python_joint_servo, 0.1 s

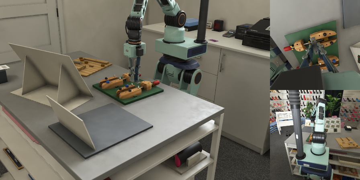R joints -4 41 21 92 -18 51 -55, 534 178 99, -1 -1 -100, 100 -4 -1, 19. Torso joints 429. Base. Camera 1462 1218 638, -61 -68 -40, -75 66 1
arm.servo_j([-0.077, 0.708, 0.374, 1.613, -0.317, 0.893, -0.957])
arm.gripper.move(0.019)
torso.move(0.429)
base.move(0.000, 0.000, 0.000)

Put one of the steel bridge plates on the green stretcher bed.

arm.servo_j([-0.080, 0.717, 0.369, 1.617, -0.320, 0.877, -0.949])
arm.gripper.move(0.010)
